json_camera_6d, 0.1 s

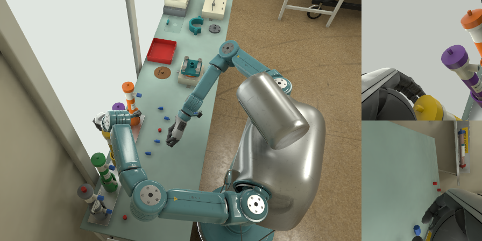R -65 86 1379, -63 38 68, -10 83 -55, 14, tips 17 26 106, 17 68 107, 6 43 74. L -281 44 1125, -4 56 83, 77 54 -33, 57, tips 15 -10 125, 21 -82 126, 4 -82 126. Base. Camera 1254, 3 -55 -83
{"right": {"position": [-0.065, 0.086, 1.379], "rotation": [0.771, 0.416, 0.483, -0.101, 0.828, -0.552], "gripper": 0.014, "thumb": [0.017, 0.026, 0.106], "index": [0.017, 0.068, 0.107], "middle": [0.006, 0.043, 0.074]}, "left": {"position": [-0.281, 0.044, 1.125], "rotation": [0.631, -0.629, 0.455, 0.775, 0.539, -0.330], "gripper": 0.057, "thumb": [0.015, -0.010, 0.125], "index": [0.021, -0.082, 0.126], "middle": [0.004, -0.082, 0.126]}, "base": [0.000, 0.000, 0.000]}

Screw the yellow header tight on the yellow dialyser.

{"right": {"position": [-0.065, 0.086, 1.379], "rotation": [0.771, 0.416, 0.483, -0.101, 0.828, -0.552], "gripper": 0.015, "thumb": [0.017, 0.026, 0.106], "index": [0.017, 0.068, 0.107], "middle": [0.006, 0.044, 0.073]}, "left": {"position": [-0.282, 0.042, 1.124], "rotation": [0.236, -0.803, 0.547, 0.971, 0.212, -0.108], "gripper": 0.058, "thumb": [0.015, -0.011, 0.125], "index": [0.021, -0.083, 0.126], "middle": [0.004, -0.083, 0.126]}, "base": [0.000, 0.000, 0.000]}
